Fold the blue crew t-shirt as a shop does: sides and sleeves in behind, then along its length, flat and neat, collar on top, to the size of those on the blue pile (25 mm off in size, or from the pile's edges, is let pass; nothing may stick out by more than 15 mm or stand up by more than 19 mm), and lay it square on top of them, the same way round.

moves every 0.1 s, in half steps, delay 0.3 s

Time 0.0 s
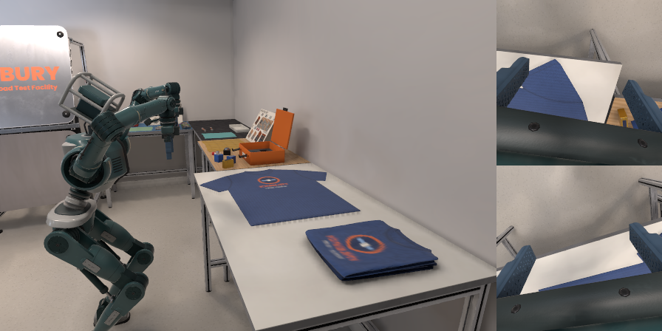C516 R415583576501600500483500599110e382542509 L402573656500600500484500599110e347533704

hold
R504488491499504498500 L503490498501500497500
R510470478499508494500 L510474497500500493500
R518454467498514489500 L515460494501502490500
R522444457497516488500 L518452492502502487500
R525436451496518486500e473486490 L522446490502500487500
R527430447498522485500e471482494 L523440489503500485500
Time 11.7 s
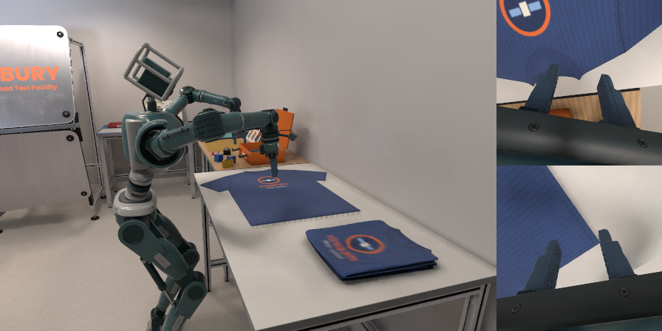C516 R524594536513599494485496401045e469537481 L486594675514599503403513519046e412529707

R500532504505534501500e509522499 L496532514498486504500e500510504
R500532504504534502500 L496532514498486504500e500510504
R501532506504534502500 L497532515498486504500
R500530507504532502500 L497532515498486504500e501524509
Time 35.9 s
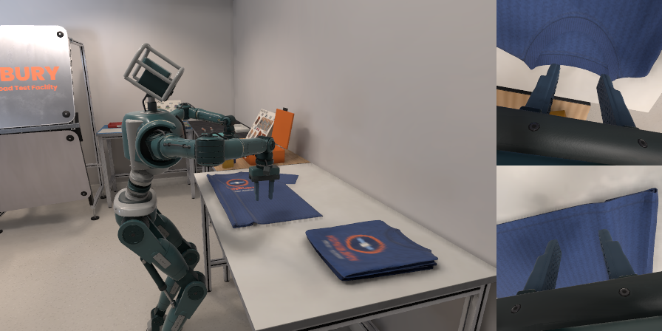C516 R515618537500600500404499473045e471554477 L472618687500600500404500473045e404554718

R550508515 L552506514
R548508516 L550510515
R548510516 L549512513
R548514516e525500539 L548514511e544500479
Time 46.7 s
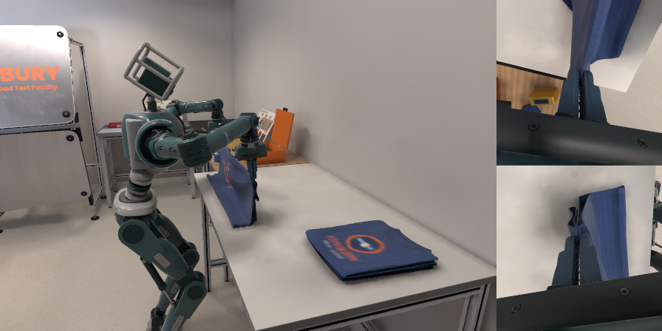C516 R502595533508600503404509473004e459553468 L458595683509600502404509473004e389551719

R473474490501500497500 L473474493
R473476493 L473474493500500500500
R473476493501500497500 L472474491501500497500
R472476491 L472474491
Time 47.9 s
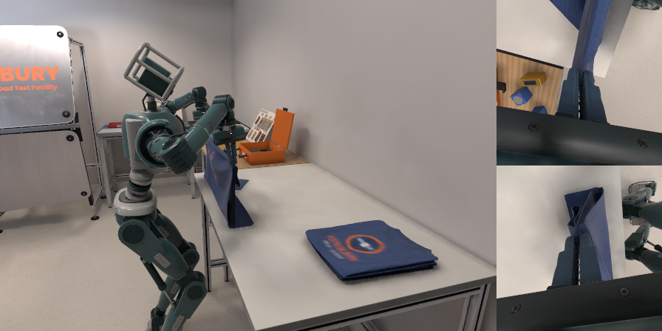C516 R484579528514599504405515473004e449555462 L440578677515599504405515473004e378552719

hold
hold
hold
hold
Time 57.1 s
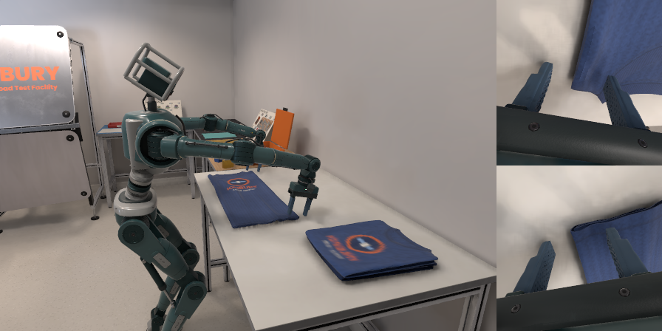C516 R548639546479598494406479473061e493567518 L504639696480598494406479473061e443567695

R510492501503500489500 L508494502503500489500
R505486501503500489500 L504486500503500489500
R499476503502498492500 L501474497504500491500e482474520
R495464503502498492500 L494462494502498492500e477466520
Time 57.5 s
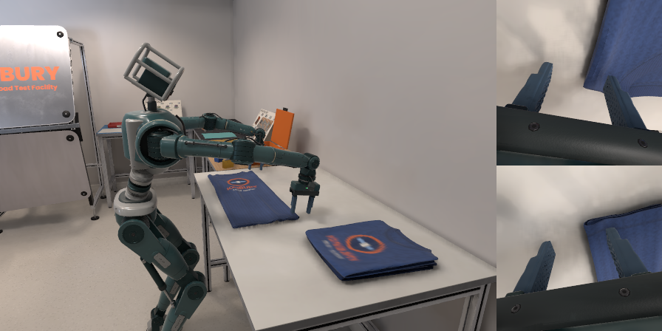C516 R552637547489599497405489472061e493565515 L508637697489599496405489473061e441565697

R495454503502496492500 L491456492502496492500
R494454506503494494500 L490456490501494495500
R492460507502494496500 L488460488500494496500
R492470509501492497500 L484468484501492497500
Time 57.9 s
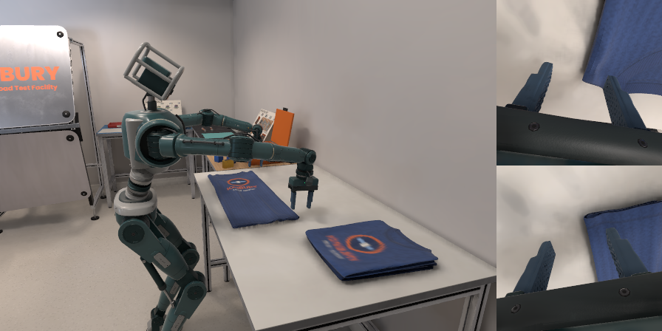C516 R552631547495600498404495471061e492562511 L507631696495600498404495471061e438561700

R491478512499490498500 L478478478502490499500
R488484516500486500500 L471484470500486500500
R489484520502482499500 L464486463499482498500
R486484527502478499500 L456484456499478498500
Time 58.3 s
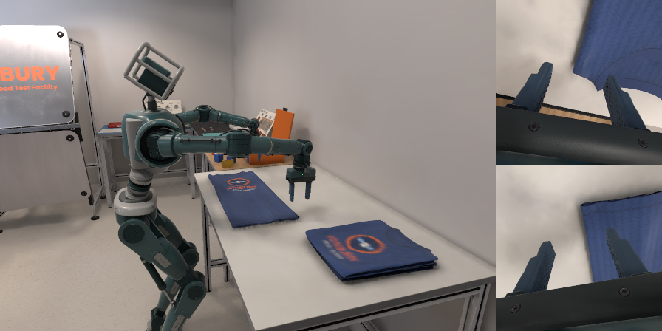C516 R550623549499600499406498466061e490557507 L504623693499600500406499466061e432556704

R483486531500476500500 L450486450500476500500
R483488535500474500500 L447488445500474500500
R483488538502472499500 L442490441500472500500
R481488539502470499500 L443488438498470501500e479482508
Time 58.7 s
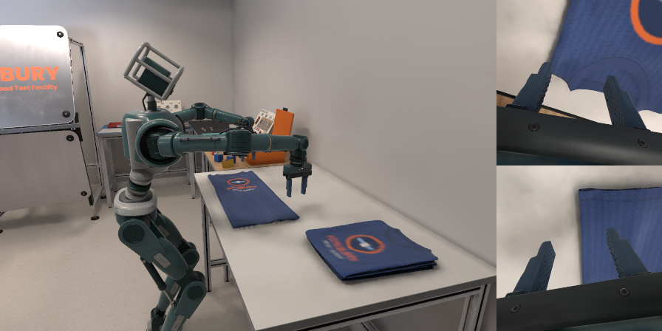C516 R547620555499600499413499450061e490555507 L494619683500600500413500451061e425552709

R479490540500468500500e502486515 L442490436498468501500
R478492543500468500500e505486520 L446492434500466500500
R480492544500468500500e505492520 L448492435500466500500
R480494544500468500500e504498519 L453494435498468501500
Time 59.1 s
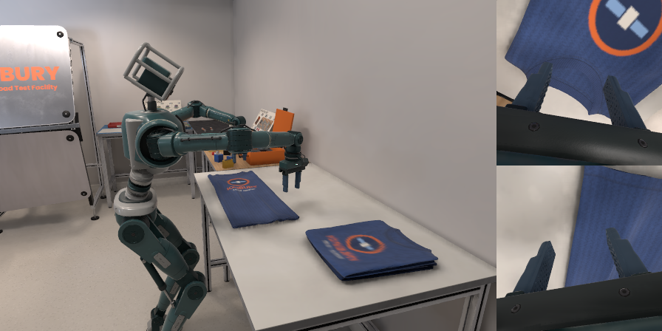C516 R543617563500600499427500432061e491553510 L482617670500600500426500433061e420549711

R480496544500468500500 L458496436498468501500
R480496544500470500500 L466496441498470501500
R481498543500472500500 L475496445500470500500
R481500543500472500500 L484500449500472500500
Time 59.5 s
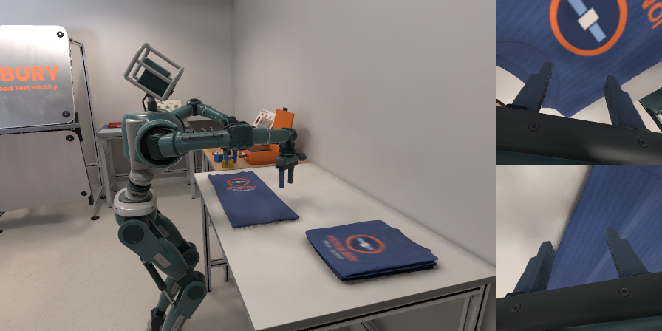C516 R539616572500600499443500418061e492552513 L472616658501600500442500419061e420547710

R481502543501472502500 L490502450498472501500
R481504546503472501500 L491504449498472501500
R481506546502472499500 L493506448500472500500
R480506549500472500500 L495506447500472500500
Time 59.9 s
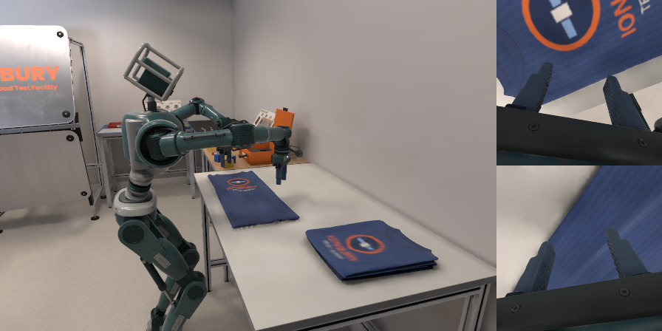C516 R534616583500600499464499407061e493552520 L467616645501600500464500407061e427545706

R480508549500472500500 L496508449500472500500
R480508549500472500500 L500508452500472500500
R482508548500474500500 L502508452500474500500e536492463
R482508548500476500500 L505508453498476501500e533492462
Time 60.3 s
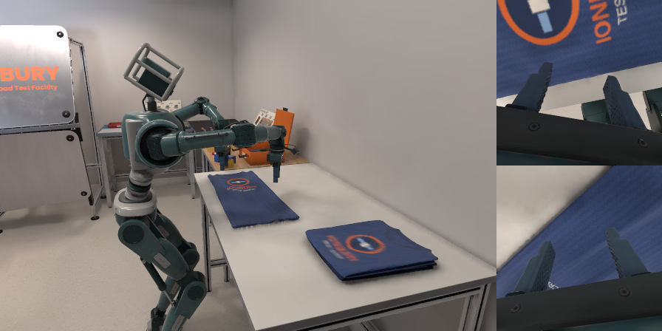C516 R530617592500600500482500402061e494553525 L466617635500600500482500402061e433544701

R482510545502478499500 L507508457500478500500
R483510542502480499500 L509510460500480500500
R484508540500482500500 L510508462499480498500
R485508539500484500500 L510508462499482498500
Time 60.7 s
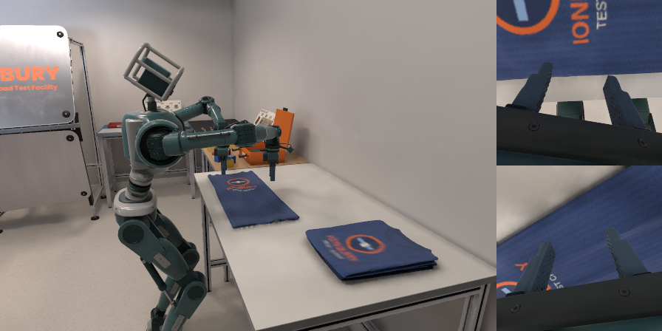C516 R526619602500600499502499400061e494554534 L467619625500600500501500400061e441543693

R485508539500484500500 L509508464500484500500
R487508538500484500500 L510508466500486500500
R486508536500486500500 L510508466500486500500
R485508534502488499500 L509510467500488500500
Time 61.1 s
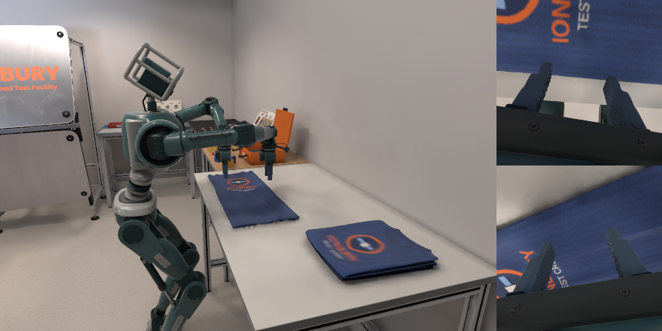C516 R522621611500600500515500401061e494556541 L469621616500600500515500401061e447543686

R487510533502488499500 L508510470499490498500
R492506523 L505506481499494498500
L502502492
hold
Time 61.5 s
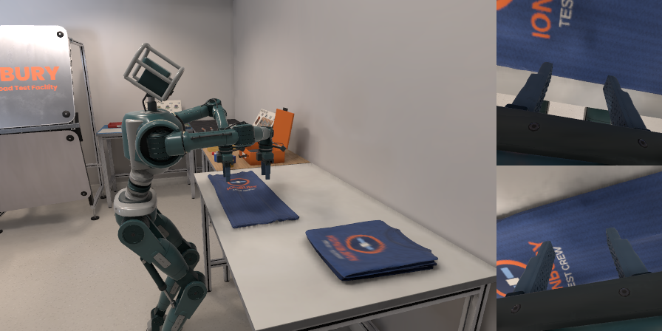C516 R519623620501600500527500404061e493558549 L471623608500600500526500403061e453545677

L500500500
hold
hold
hold
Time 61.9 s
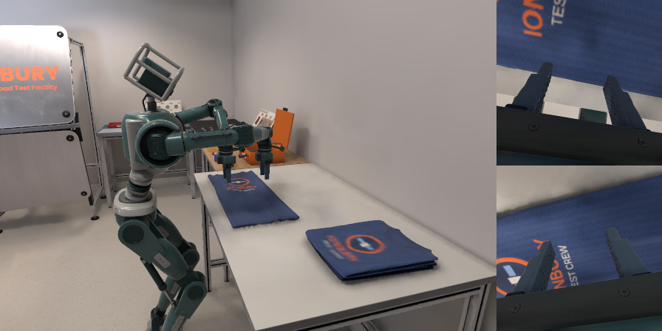C516 R518623621501600500527500404061e493558550 L471623607501600500527500404061e453545676

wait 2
R500518500 L498518501
R500536500 L497536499
R500544500 L496544498
R500540500 L497540499
R500536500 L497536499
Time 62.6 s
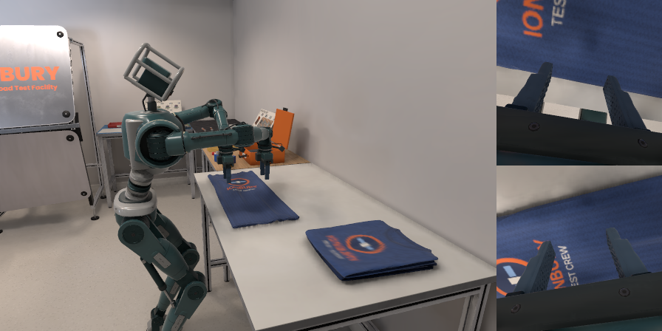C516 R518625621501600500527500404061e493560551 L471626607501600500527500404061e454547676

R500532500 L497532499
R500528500 L497528499
R500524500 L498524501
R500520500 L498520501
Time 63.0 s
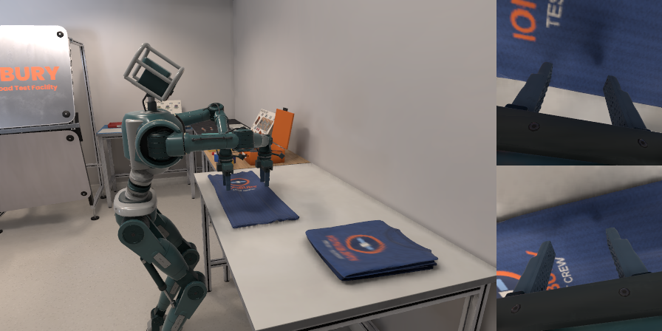C516 R518633621501600500527500404061e493563551 L471633607501600500527500404061e455551675

R500518500 L500516500
R498516501 L502516499
R498514501 L500516500
R500512500 L498512501e502500496
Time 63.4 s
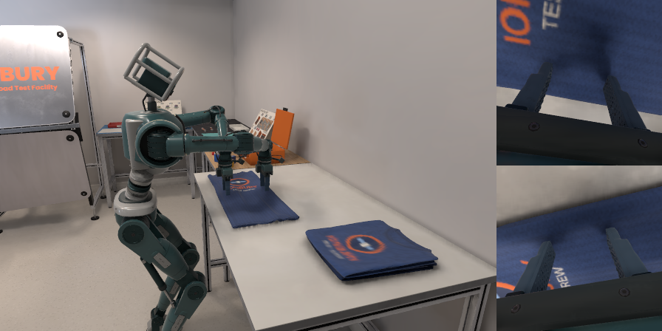C516 R519638621501600500527500404061e493566552 L470639607500600500527500404061e456554674

R500510500 L500510500
R500508500 L500508500
L500506500
R500504500
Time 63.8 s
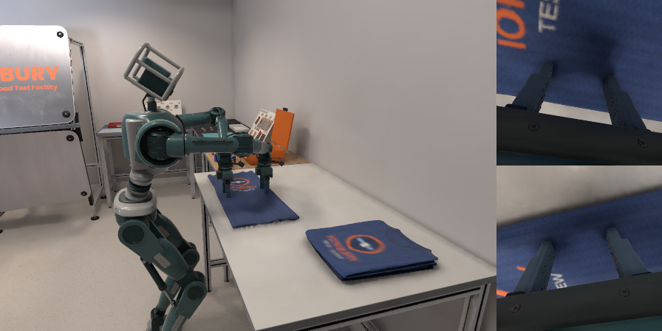C516 R518642621501600500527500404061e492568552 L470642607500600500527500404061e456555674

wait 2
R500504500501500502497 L500504500500500500497
hold
R500504500498500501497 L500504500501500502497
hold
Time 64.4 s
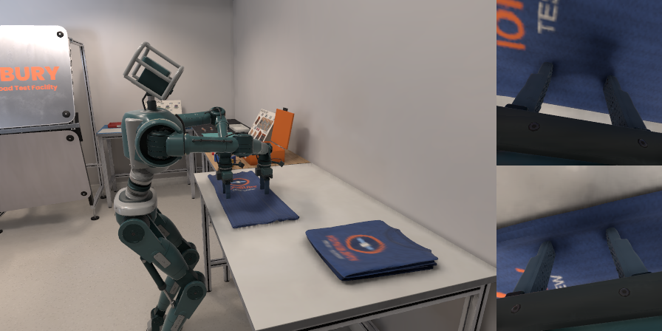C516 R518642621501600500528500404058e492568553 L470642607501600500527500404058e456555673

R500504500500500500497 L499504503500500500497
hold
R501504497500500500497 L501504502500498500497
hold
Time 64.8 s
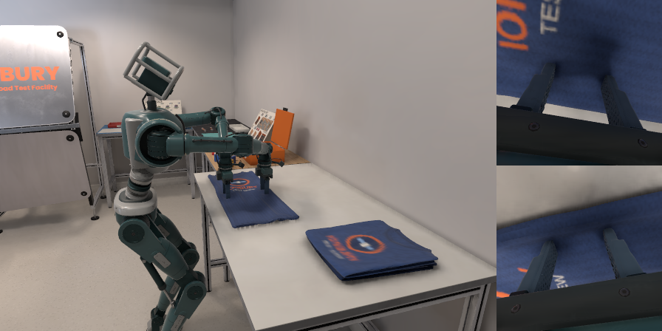C516 R518642621500600500528500404052e492568553 L470642607501600500527500404053e457555673

R502504499500500500497 L500504500501500502497
hold
R500504500500500500497 L498504501500500500497
hold
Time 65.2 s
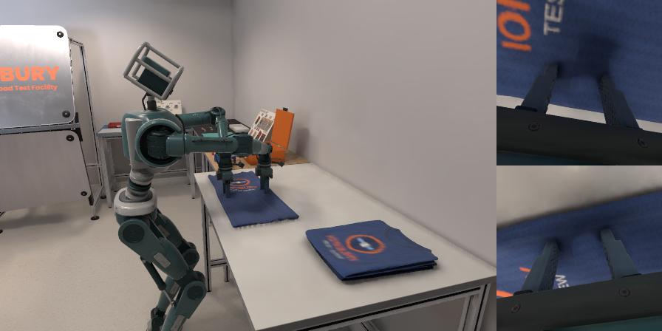C516 R518642621501600500528500404047e492568553 L470642607501600500527500404047e457555673

R499504498500500500497 L501504502500500500497
hold
R502504499498500501497 L500504500499500503497
hold
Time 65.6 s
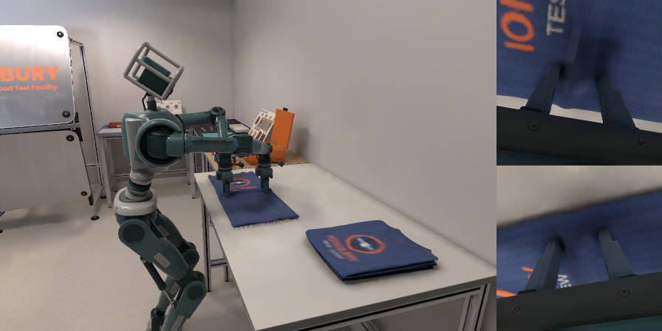C516 R518642621501600500528500404042e492568553 L470642607501600500527500404042e457555673

R500504500500500500497 L499504503500500500497
hold
R499504498501502502497 L501504502500500500497
hold
